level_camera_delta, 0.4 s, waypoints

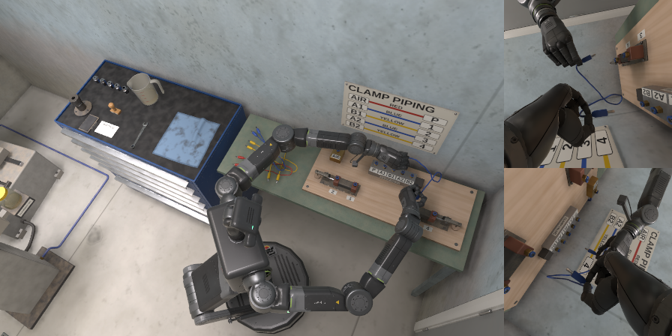R 438 1399 579, 81 33 48, -54 11 84, 0, tips 18 38 108, 19 52 108, 7 44 70, -10 40 63, -22 40 57. L 412 1404 728, 85 45 26, -38 19 91, 0, tips 17 -38 107, 19 -51 109, 7 -45 62, -10 -43 56, -22 -42 51. Base. Camera 1594, -15 87 46, 99 16 0

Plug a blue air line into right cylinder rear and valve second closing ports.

R515556509500500500501t500506497i501494497m500500500r500500500l501500499 L521559514500500499501t502482488i504517486m500499499r500500500l500500500 B500500500
